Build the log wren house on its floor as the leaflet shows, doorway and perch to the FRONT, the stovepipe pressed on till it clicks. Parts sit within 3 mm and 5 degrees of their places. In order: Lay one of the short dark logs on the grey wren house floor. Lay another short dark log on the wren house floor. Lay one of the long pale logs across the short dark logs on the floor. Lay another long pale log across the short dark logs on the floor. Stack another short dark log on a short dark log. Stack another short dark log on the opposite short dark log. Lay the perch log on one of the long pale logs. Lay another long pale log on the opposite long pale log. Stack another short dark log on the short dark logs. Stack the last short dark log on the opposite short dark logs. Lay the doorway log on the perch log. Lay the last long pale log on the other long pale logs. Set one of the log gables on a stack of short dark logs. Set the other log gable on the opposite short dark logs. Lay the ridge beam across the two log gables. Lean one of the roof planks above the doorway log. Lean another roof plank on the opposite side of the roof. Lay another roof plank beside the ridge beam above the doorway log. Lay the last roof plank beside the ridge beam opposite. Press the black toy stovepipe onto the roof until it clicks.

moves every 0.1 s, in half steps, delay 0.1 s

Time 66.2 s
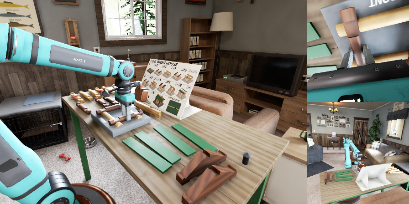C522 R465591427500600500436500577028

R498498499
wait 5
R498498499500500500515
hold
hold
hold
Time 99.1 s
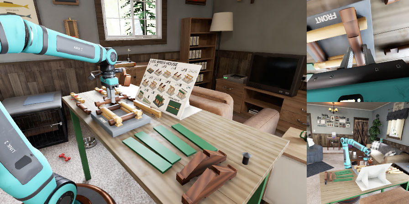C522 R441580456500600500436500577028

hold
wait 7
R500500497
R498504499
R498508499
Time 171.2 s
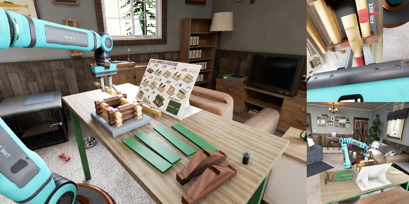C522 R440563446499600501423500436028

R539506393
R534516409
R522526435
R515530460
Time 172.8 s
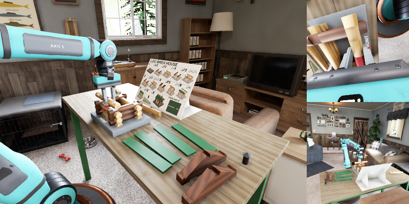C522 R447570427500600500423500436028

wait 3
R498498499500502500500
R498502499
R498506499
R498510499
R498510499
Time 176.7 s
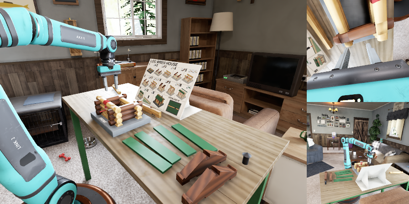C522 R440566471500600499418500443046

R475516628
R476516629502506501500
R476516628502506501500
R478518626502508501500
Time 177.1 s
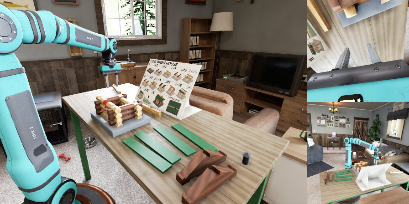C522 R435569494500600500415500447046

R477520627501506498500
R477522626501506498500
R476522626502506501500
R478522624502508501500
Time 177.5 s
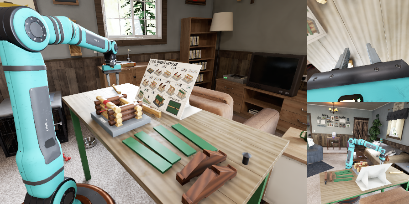C522 R431573517500600499413500450046

R479524624
R478526625502506501500
R476526624502506501500
R478526622502508501500
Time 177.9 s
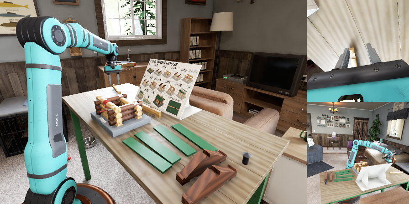C522 R427578540500600500411500454046

R478530621
R478532619503506499500
R482534609501506498500
R483532594
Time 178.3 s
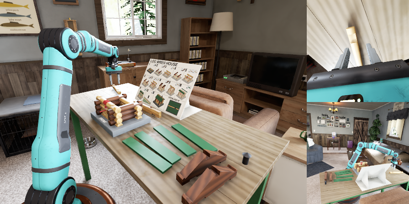C522 R423584562500600500409500458046

R488532567502504501500
R491528542
R496518518
R498510505
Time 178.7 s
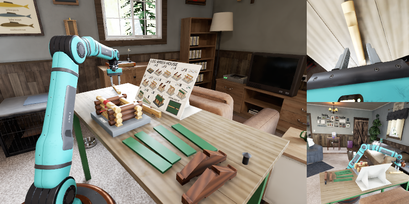C522 R422590572500600500409500459046

hold
hold
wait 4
R502494496
hold
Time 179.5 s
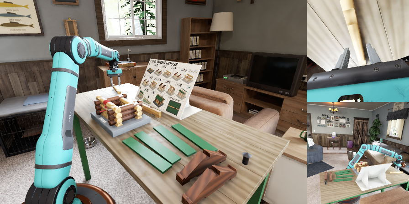C522 R421591573500600500409500459046

hold
hold
hold
R499516497
R499532497
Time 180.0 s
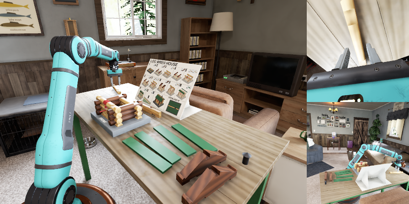C522 R422591572500600500409500459046

R499544497
R499540497
R499526497
R499512497
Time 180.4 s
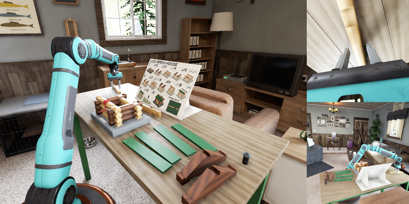C522 R422598572500600500409500459046

hold
hold
hold
R501496498500500500480
hold
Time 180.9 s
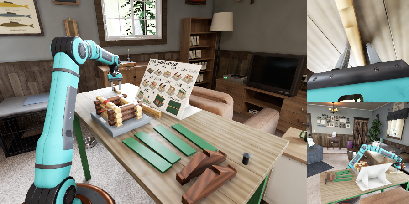C522 R421599572500600500409500459044

hold
hold
R499496497
R499496497500500500497
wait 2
R500480496
R503462488
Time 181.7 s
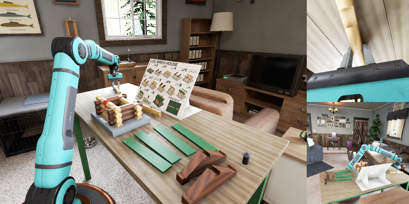C522 R422599572500600500409500459028

R512444464500498500500
R521438437500496500500
R529440412500494500500
R534444397500494500500
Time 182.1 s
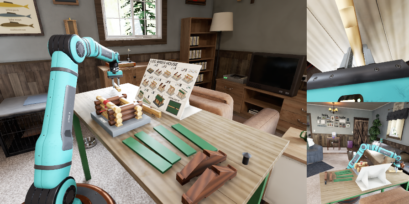C522 R424590565500600500409500458028

R537450389500494500500
R539452388500494500500
R539456385500492500500
R538458385498492499500
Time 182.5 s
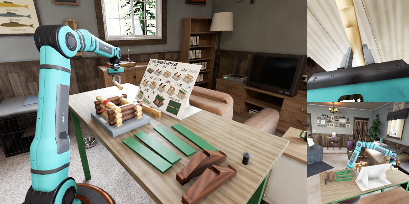C522 R431582546500600501411500454028

R538460384498494499500
R537462386498494499500
R539462384500494500500
R538464384500492500500
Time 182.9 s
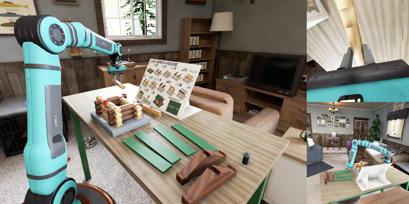C522 R438575525500600500413500450028

R541466382500492500500
R539468384498492499500
R539470383498494499500
R539470383498494499500
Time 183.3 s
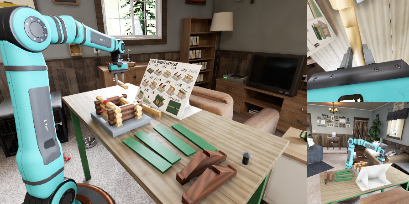C522 R445570504500600500416500446028

R539472380500494500500
R540474381500492500500
R542478381500492500500
R542482380498494499500
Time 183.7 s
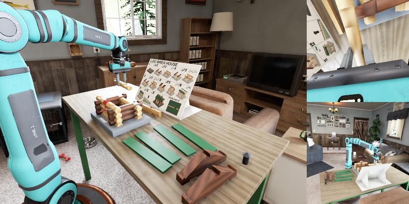C522 R452565483499600501418500442028

R541486381498494499500
R539492382498494499500
R535502392498494499500
R531512406498494499500
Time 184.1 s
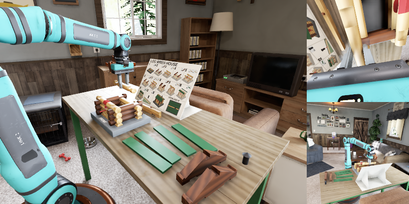C522 R459564465499600501420500440028

R524520433
R516526457
R508524481498498499500
R502522491
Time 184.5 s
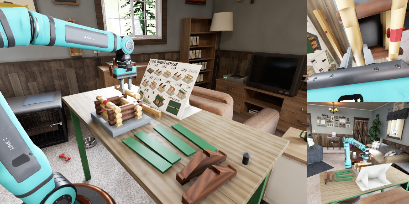C522 R464568451500600500422500437028

hold
hold
hold
hold
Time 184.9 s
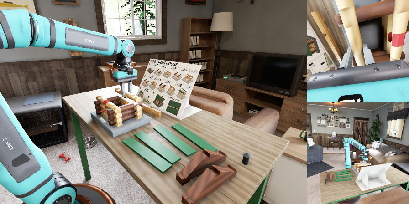C522 R464570450500600500422500437028

hold
R498500499
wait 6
R498500499
R498502499
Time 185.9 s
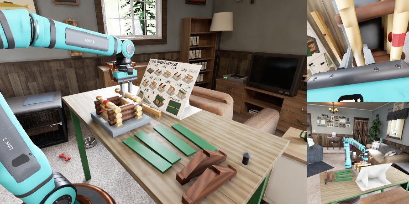C522 R464570450500600500422500437028

R500506500
R500508500
R498510499
R498510499
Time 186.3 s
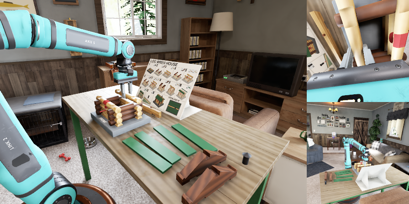C522 R464572450500600500422500437028

R498510499
R498510499
R498510499
R498510499
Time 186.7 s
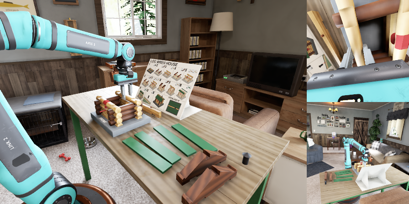C522 R464574450500600500422500437028

R498508499
hold
R498498499
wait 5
R500498497500500500514
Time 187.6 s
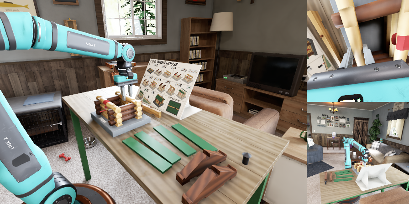C522 R464575450500600500422500437028

hold
hold
R498498499
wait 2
R498480499
R501460496500502500500
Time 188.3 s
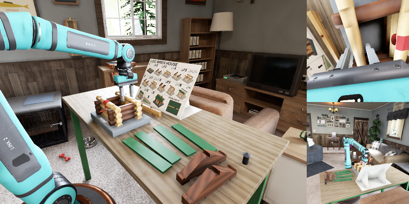C522 R464575450500600500422500437042

R517446475501512498500
R535446451500524500500
R551460428500536500500
R562474416500542500503
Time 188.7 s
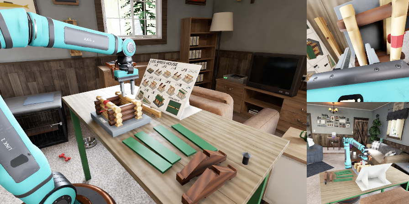C522 R468566445500600500417500444042

R566488409500544500500
R568494407500546500500
R568498406498546499500
R568500406499546497500
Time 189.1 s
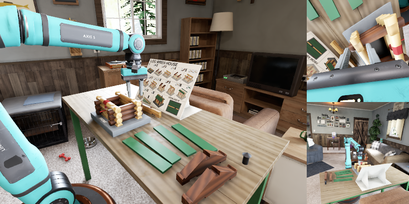C522 R480564429499600501405499469045

R568502405499546498500
R568506406498546498500
R569508406498546500500
R569508408498546500500
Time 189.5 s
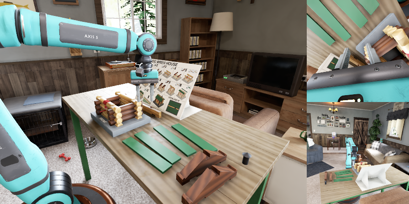C522 R492565413500600501400500498045

R569508407498546500500
R568510406498546498500
R568512406498546498500
R568514406498546499500
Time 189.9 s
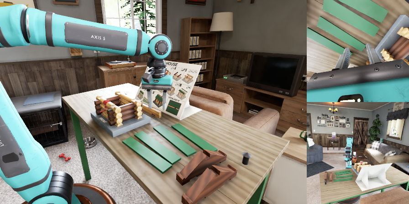C522 R505567396499600501404499527045

R569514407497546499500
R568516406497546499500
R568516407497546499500
R569518407497546499500
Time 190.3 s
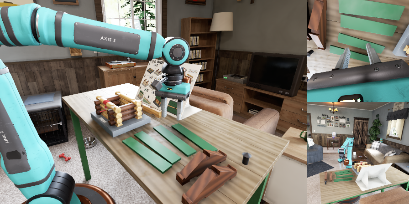C522 R517570379499600501415499553045

R570522407497546499500
R568524408497546500500
R560526415499542499500
R553528426499536499500
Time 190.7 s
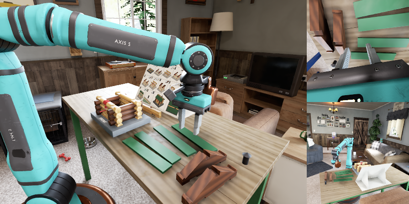C522 R530574363499600501434499575045

R539530444498526499500
R526530465498518499500
R512520482
R502512494
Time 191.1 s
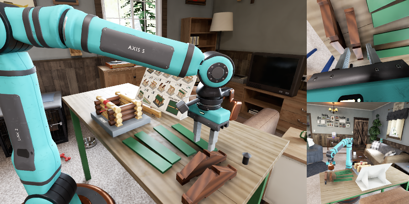C522 R537579353500600501447499585045

R498504499
hold
hold
hold
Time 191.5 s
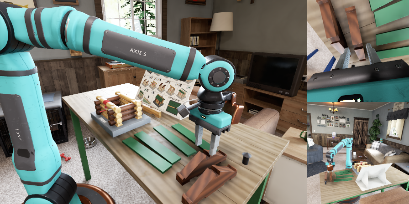C522 R537581353500600500447500585045

hold
hold
R496496502
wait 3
R498512499
R498526499
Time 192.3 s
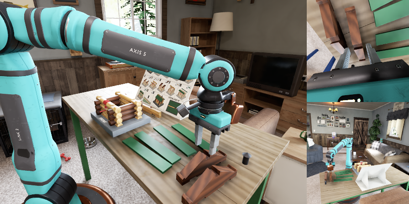C522 R537580353500600500447500585045

R500548500
R499556502
R497552501
R496540500
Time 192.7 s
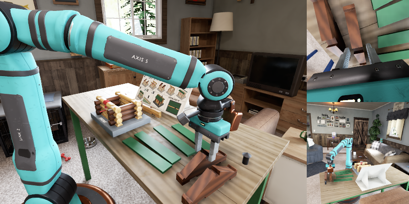C522 R538589353500600500447500585045

R497522501
R497510501
hold
hold
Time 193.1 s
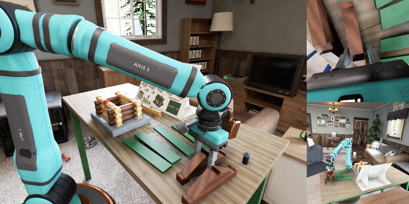C522 R537594353500600500447500585045

R498496499500500500478
hold
hold
R497498501
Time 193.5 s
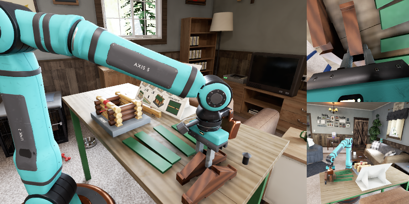C522 R537594353500600500447500585028

hold
R497498501498500499494
hold
hold
hold
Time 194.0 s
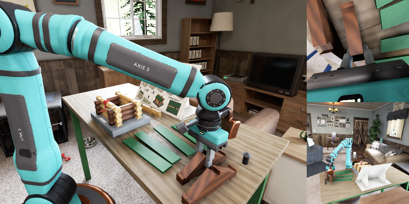C522 R537594353500600500447500585028

R497480501
R495460504
R482438517
R466426533
R446426556500498500500
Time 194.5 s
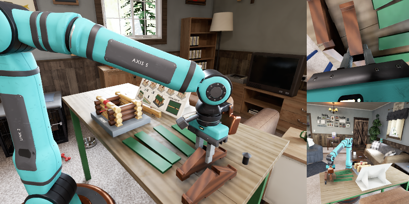C522 R536587355500600500447500585028

R430436572
R419448584502496501500
R416454589
R415456588502496501500
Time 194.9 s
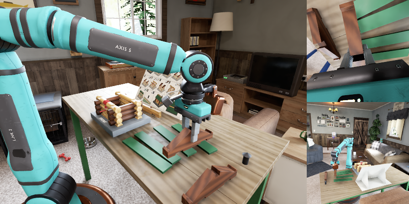C522 R524576368500600499446501584028

R414460589
R413462589502496501500
R413464591
R413466591502496501500
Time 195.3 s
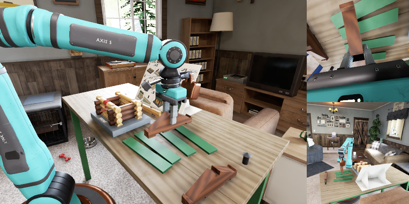C522 R509569384500600499444501583028

R412468590
R414470591502496501500
R413472591
R413474593503496500500
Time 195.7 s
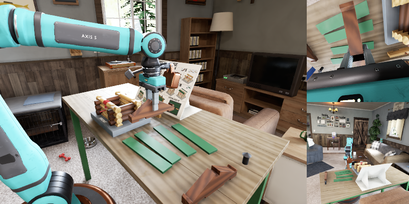C522 R493564401500600499442501582028

R412474592503496500500
R412474592502496501500
R411476591
R412478592502496501500
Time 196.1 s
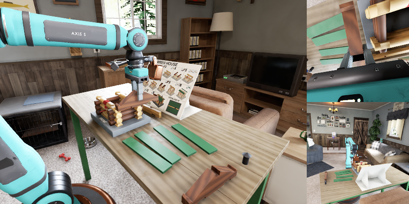C522 R478559417501600499441501580028

R412480592
R413482592502496501500
R413486594
R412490594502496501500
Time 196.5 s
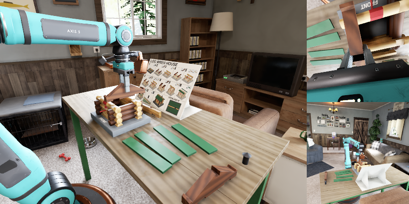C522 R462556434501600499439501579028

R410496593
R418502585502496501500
R429510574
R448518555
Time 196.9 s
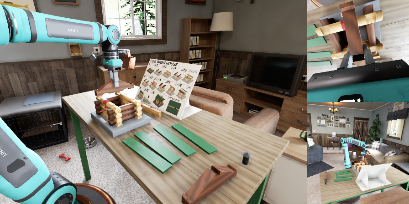C522 R447556450501600499437501578028

R465524536
R482524519
R492520506502498501500
hold
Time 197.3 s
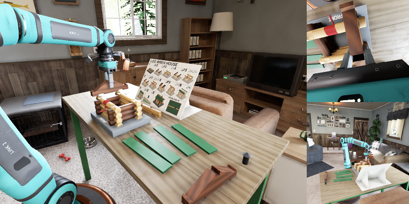C522 R441560456501600500437501578028

hold
hold
hold
hold
R500498497
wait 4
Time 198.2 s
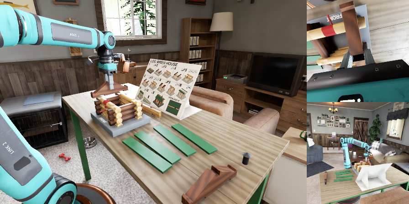C522 R441561456500600500436500577028

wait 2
R498500499
R500502497
R500506497
R498506499
R498508499
